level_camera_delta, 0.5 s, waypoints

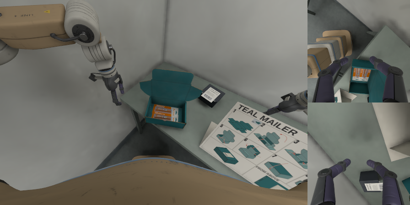R 552 443 247, 7 98 20, -93 14 -35, 40, tips 0 -28 146, 0 28 146. L -163 399 310, 3 100 0, 0 0 100, 53, tips 0 35 146, 0 -34 146. Base. Head 0 55. Camera 604, 0 82 57, 100 0 0

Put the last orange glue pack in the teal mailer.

R597533430502525506503t500499500i500501500 L500500500500500500501t500500500i500500500 B500500500
